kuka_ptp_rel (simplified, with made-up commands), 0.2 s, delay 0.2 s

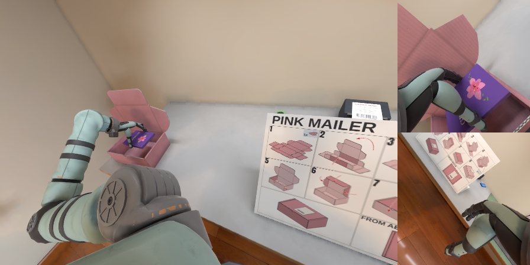R joints 1 87 24 121 127 -78 2, 418 -341 143, 0 0 -100, 64 76 0, 66, tips 13 0 104, 18 78 106, 3 79 105. L joints -50 28 88 106 113 -93 12, 23 668 128, 2 1 -100, -76 -65 -2, 81, tips 13 11 103, 18 -89 104, 4 -89 105. Torso joints 153. Base. Head 66 34. Camera 156 81 494, 19 75 -63, 89 -41 -22

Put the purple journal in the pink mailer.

R: PTP_REL {A1 0.03, A2 0.06, A3 -0.03, A4 0.05, A5 -0.03, A6 0.04, A7 0.07}
R: GRIP(66.3)
L: PTP_REL {A1 0.22, A2 0.11, A3 0.02, A4 -0.07, A5 -0.42, A6 0.12, A7 -0.21}
L: GRIP(72.6)
